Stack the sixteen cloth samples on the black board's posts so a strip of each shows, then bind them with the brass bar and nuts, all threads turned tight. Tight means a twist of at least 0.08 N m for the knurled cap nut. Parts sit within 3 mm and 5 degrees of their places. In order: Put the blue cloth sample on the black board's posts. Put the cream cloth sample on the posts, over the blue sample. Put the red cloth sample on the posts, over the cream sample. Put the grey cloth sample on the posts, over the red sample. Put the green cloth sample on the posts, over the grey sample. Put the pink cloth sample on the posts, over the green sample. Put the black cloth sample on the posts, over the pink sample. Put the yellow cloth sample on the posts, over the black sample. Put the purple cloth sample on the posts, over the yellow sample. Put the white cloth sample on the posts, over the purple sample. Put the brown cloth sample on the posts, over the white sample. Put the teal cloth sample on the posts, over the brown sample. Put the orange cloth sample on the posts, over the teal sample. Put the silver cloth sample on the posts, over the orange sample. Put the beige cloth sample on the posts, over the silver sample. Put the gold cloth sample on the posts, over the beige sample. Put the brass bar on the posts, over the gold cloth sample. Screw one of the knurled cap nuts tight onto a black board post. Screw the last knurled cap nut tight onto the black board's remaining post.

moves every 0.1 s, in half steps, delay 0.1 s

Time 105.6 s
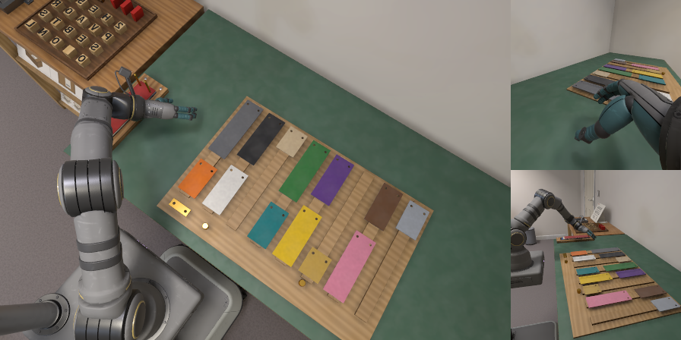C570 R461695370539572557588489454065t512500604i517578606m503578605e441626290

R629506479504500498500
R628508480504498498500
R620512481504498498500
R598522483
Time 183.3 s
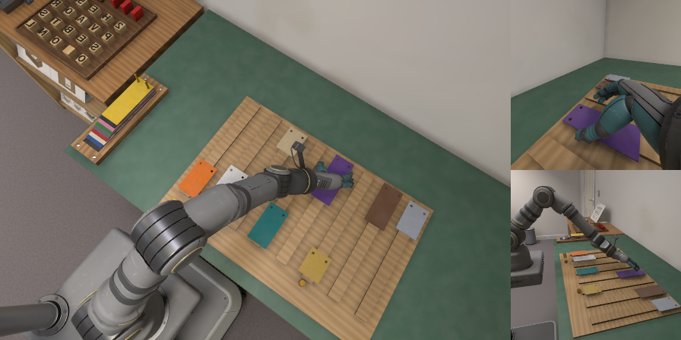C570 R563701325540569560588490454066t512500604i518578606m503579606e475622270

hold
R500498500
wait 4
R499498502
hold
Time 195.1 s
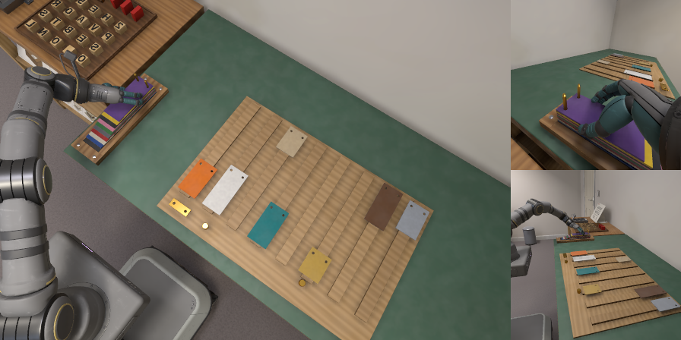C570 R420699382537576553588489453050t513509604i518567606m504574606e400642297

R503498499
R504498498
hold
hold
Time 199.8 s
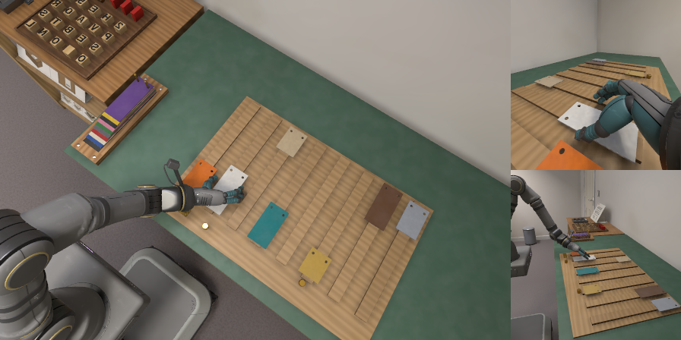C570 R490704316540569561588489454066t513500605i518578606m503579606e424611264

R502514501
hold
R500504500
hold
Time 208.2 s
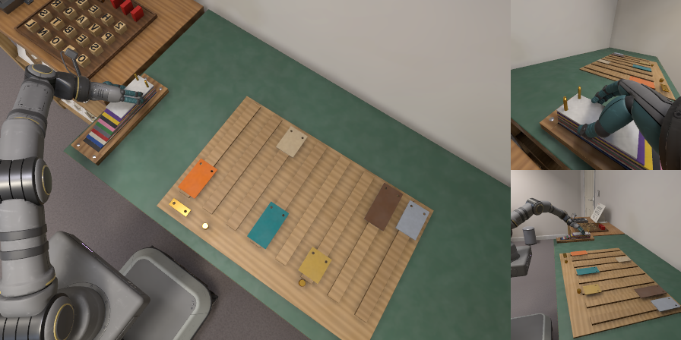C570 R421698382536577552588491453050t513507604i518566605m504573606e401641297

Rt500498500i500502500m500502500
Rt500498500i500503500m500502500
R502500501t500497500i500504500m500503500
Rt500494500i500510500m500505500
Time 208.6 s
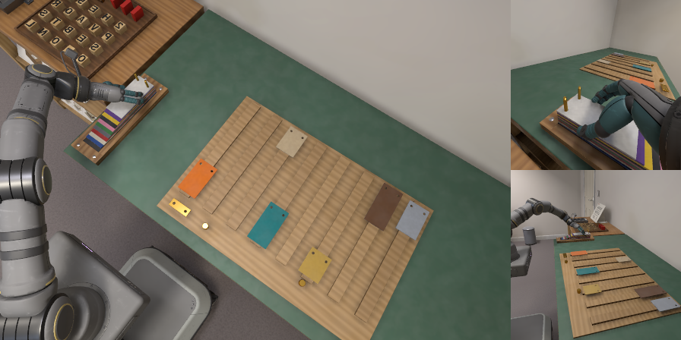C570 R421698382536577552588491453055t513505604i518568605m503576606e401641297

Rt500495500i500509500m500503500
R501498498t500497500i500507500m500500499
hold
R504486498m500499500
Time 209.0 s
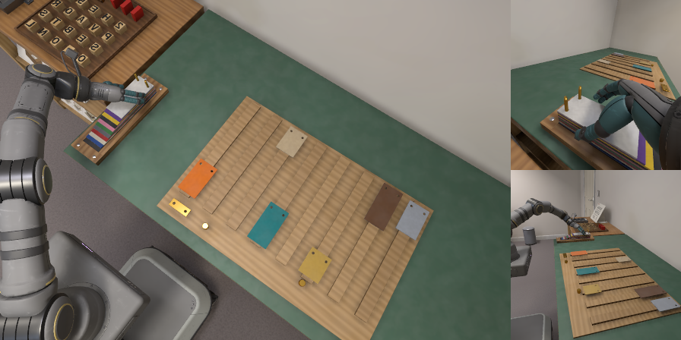C570 R421698383536577552588491453066t513500605i518577605m503579606e401642297

R507466497
R530452486e510460480
R563454471501500498500e525438468
R596468456504500498500
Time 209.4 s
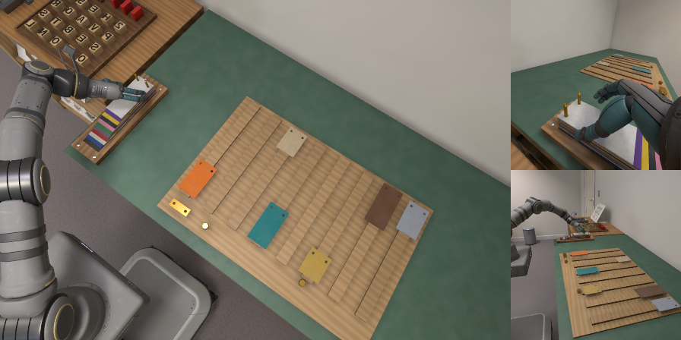C570 R422694382536577552588491454066t513500604i518578605m503578605e402639295

R615488447504500498500
R620504443504500498500
R622512444504500498500
R620516443504500498500
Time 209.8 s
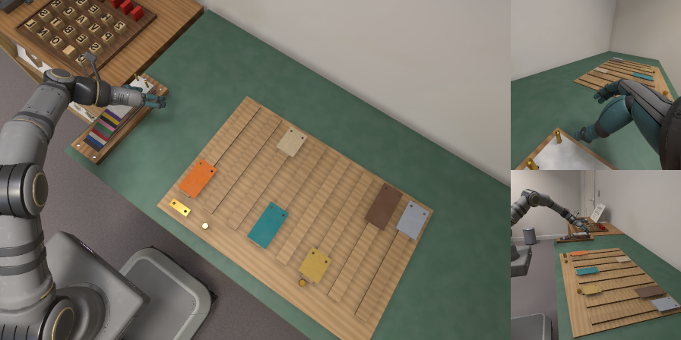C570 R443691373537575555588490454066t513500604i518578605m503578606e411625286

R622516444504500498500
R620516443504498498500
R620516443
R620516443504500498500
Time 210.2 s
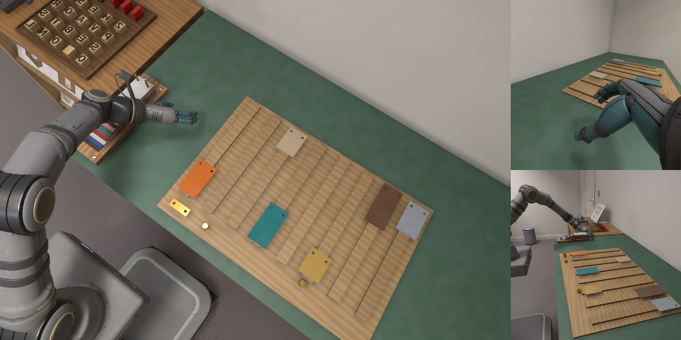C570 R461693364538573557588490454066t513500604i518578605m503578606e416621282

R620518443504500498500
R622516444504500498500
R620516443504500498500
R619518445504500498500
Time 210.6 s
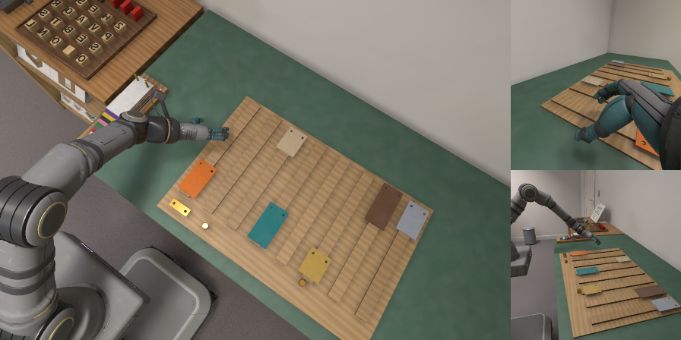C570 R485697353538571559588490454066t513500604i518578605m503578606e424619278

R619518445504500498500
R610520448504498498500
R597520454
R567518468503500499500
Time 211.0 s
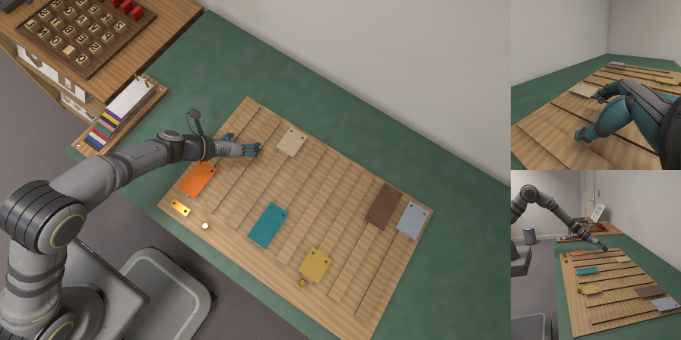C570 R503700345539570560588490454066t513500604i518578605m503578606e429621277

R537510483
hold
hold
R500498500
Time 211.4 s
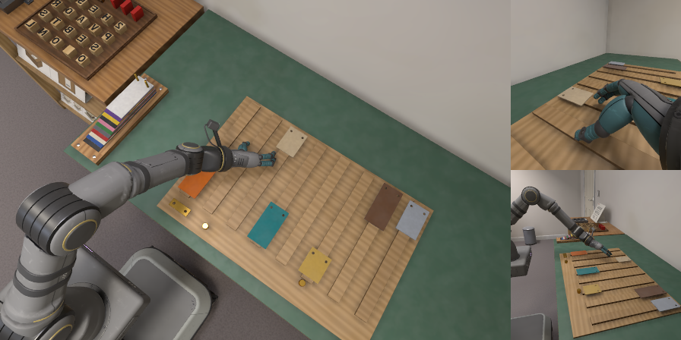C570 R512702341539569561588490454066t513500604i518578605m503578606e432623277

hold
hold
hold
R499498502
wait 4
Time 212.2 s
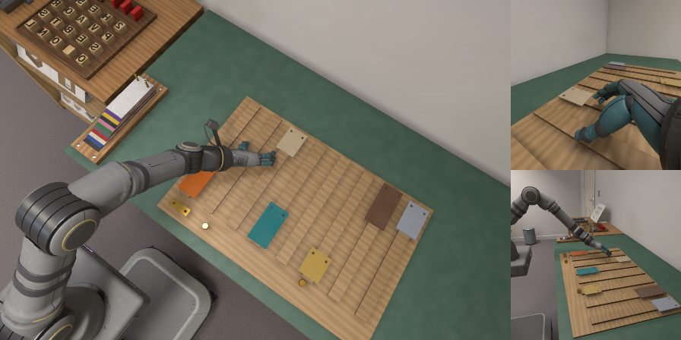C570 R512702341540569561588490454066t513500604i518578605m503578606e432623277

B501497500
B502490500
B505480500
B507469500
B510459500
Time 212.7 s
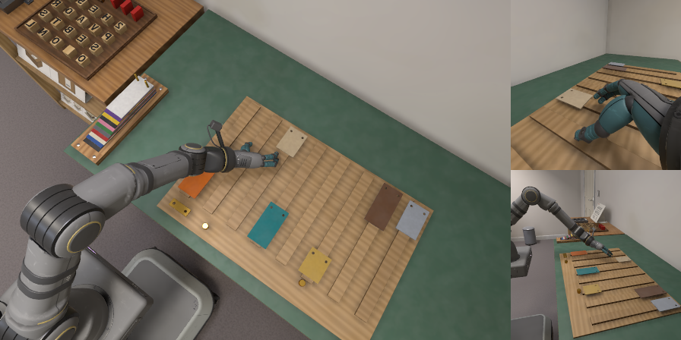C570 R515702339540569561588490454066t513500604i518578605m503578606e436623275

B511451499
B513444499
B514438500
B516434500
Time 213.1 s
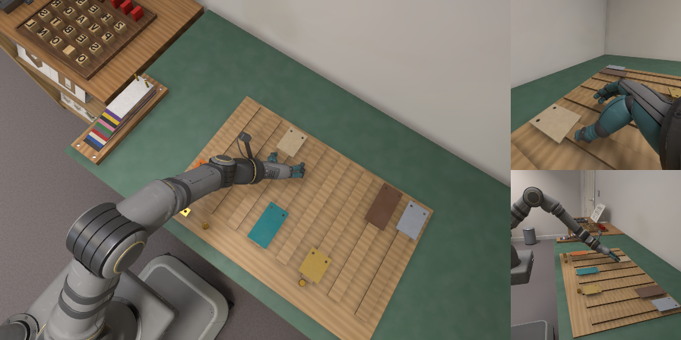C570 R534702331540569561588490454066t513500604i518578605m503578606e454623267

B516431499
B516431499
B516432500
B515434500
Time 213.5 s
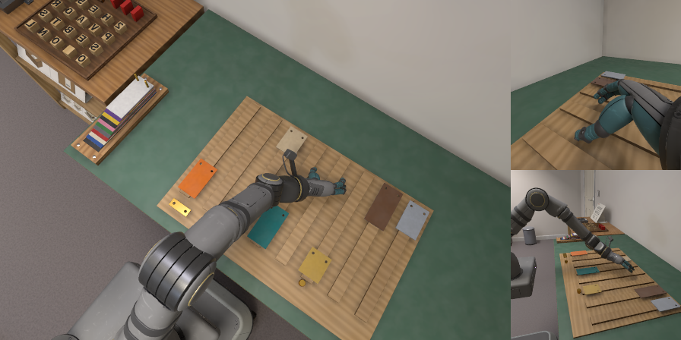C570 R564702319540569561588490454066t513500604i518578605m503578606e488623253

B514438500
B513445499
B511453499
B509461500
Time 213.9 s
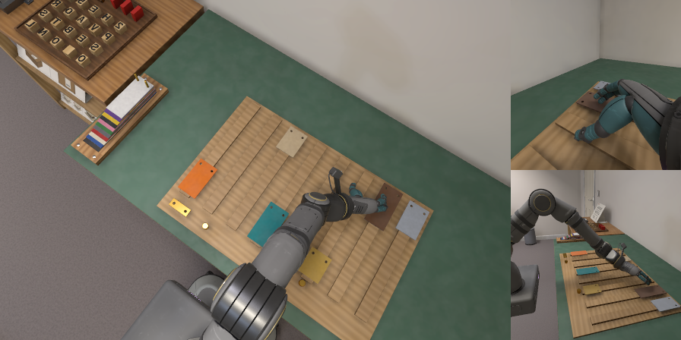C570 R585702310540569561588490454066t513500604i518578605m503578606e505623246

B507470500
B505481500
B502491500
hold
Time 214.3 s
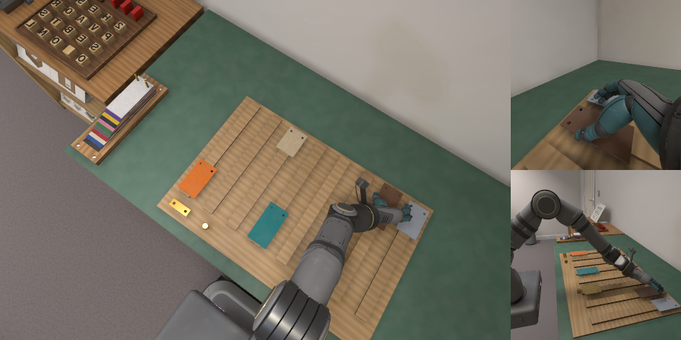C570 R598702304540569561588490454066t513500604i518578605m503578606e518623241

hold
hold
hold
R497504501
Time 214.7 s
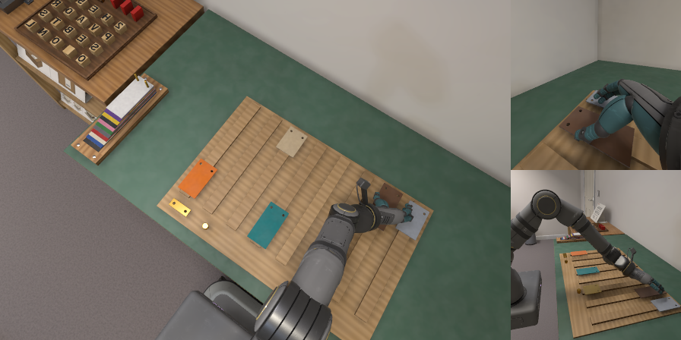C570 R598702304540569561588490454066t513500604i518578605m503578606e518623240

R493508503500498500500
R492514505
R495516504
R498520503
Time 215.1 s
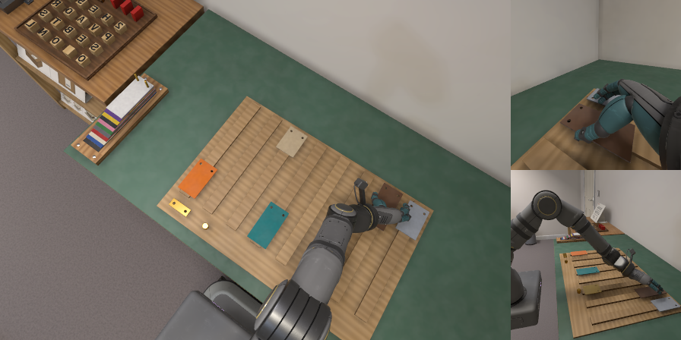C570 R597704305539569561588490454066t513500604i518578605m503578606e518623241

R499520502
R500518500
R501514498
R501510498
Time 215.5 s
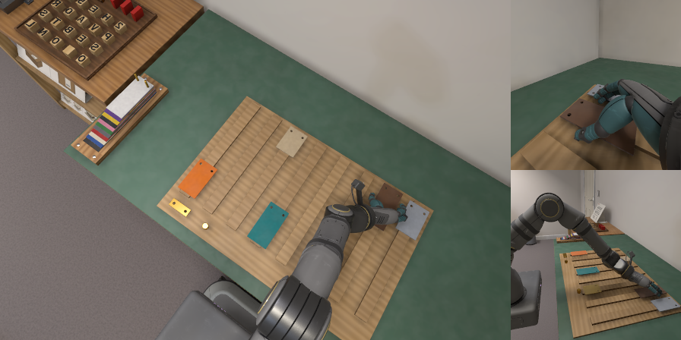C570 R597707305539569561588490454066t513500604i518578605m503578606e519625242

hold
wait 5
R503500499
hold
hold
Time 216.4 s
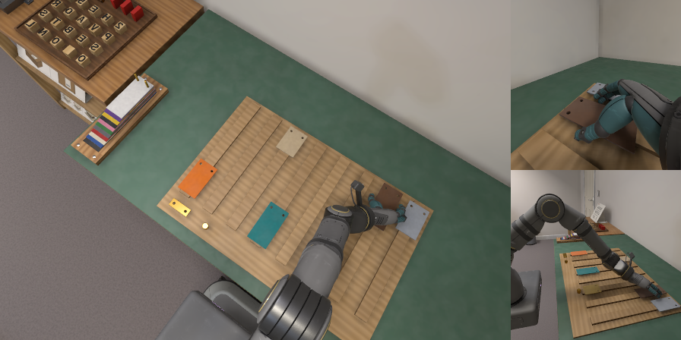C570 R597708305539569561588490454066t513500604i518578605m503578606e519626243

R501500498
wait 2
Rt500506500i500494500m500495500
Rt500511500i500488500m500489500
Rt500512500i500488500m500488500
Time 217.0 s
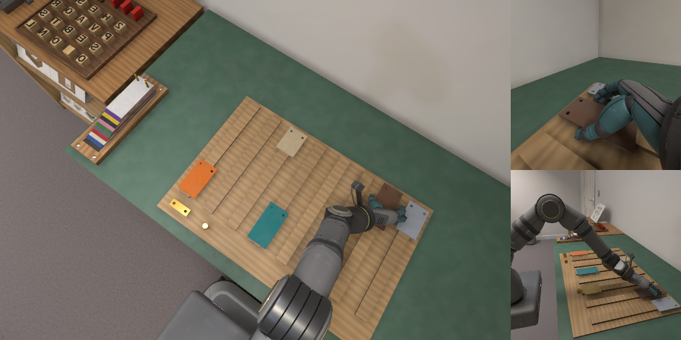C570 R597708305539569561588490454061t513503605i518575605m503576606e520626243

Rt500507500i500489500
Rt500503500i500501500m500499499
Rt500507500i500501500m500498499
R500488500
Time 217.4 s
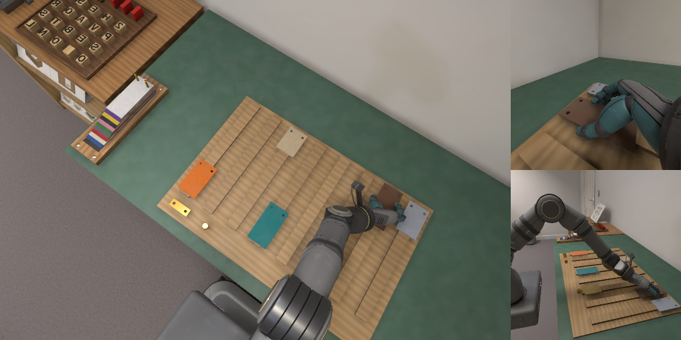C570 R597708305539569561588490454051t513506605i518566605m503573606e519626243

R500466500t499509500i500498500m500494500
R500432500t499507500
R501400498i500498500m501493499
R496376500
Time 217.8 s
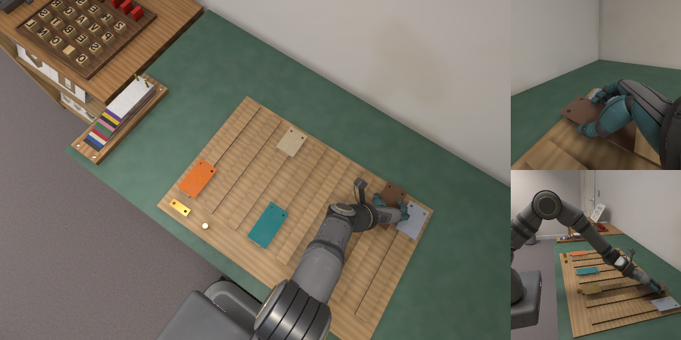C570 R597701305539569561588490454049t513508605i518565605m503574606e518623241

R486368503497502501500
R466374509
R437390518
R409414526497500501500
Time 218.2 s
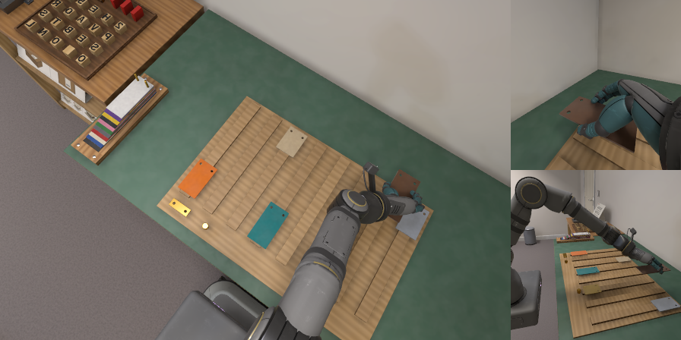C570 R593678306540569560588490454049t513508605i518565605m504573605e513614233

R388444532496500502500
R377468534
R372482536496502502500
R367488535
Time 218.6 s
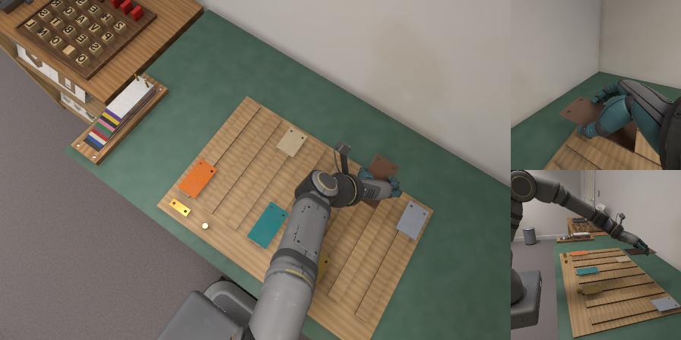C570 R574669311539571559588490454049t513508605i518565605m504573605e505609228

R366490537
R366492537497500501500
R368492538
R369492536496500502500
